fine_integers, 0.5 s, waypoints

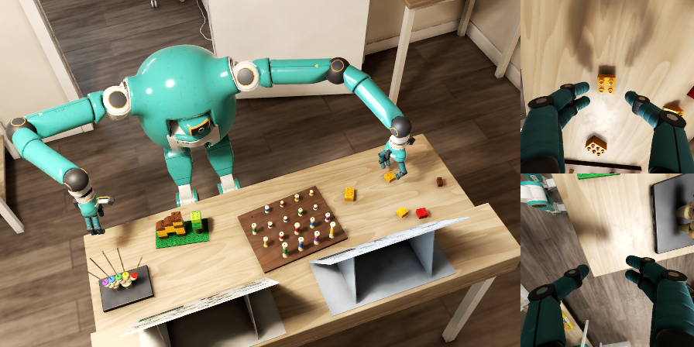R 431 -369 914, 1 -1 -100, 99 -15 1, 52, tips 0 -35 145, 12 34 146, -12 34 146. L 434 685 816, 0 0 -100, 96 29 0, 50, tips 0 34 145, 12 -33 146, -12 -33 146. Base. Camera 1485 24 2362, -60 10 -79, 24 97 -6
43093,-36943,91361,23760,20437,12,5201,0,-3503,14528,1151,3415,14618,-1152,3401,14622,43392,68536,81642,-18764,-25193,-94,5013,0,3434,14521,1151,-3294,14604,-1152,-3285,14615,0,0,0

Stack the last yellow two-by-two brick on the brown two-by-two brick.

43076,-36933,91364,23761,20439,10,5248,0,-3557,14536,1151,3425,14611,-1151,3410,14615,43192,68530,77908,-18759,-25188,-80,3800,0,2752,14561,1152,-2720,14652,-1151,-2711,14663,24,5,0
